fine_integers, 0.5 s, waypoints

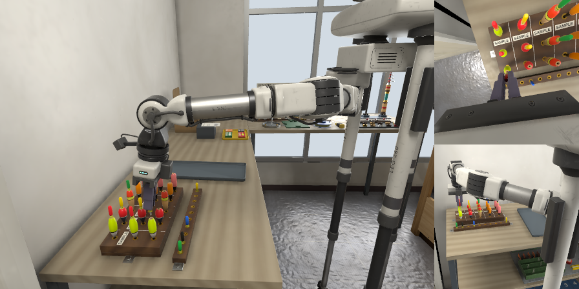R 837 348 135, 17 0 -99, -5 -100 -1, 8. Base. Camera 657 866 457, 2 -95 -32, -100 -2 -2
83651,34751,13466,-31275,755,-2620,757,0,0,0

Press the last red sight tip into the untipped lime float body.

83640,34819,12580,-31279,746,-2621,0,7,2,0
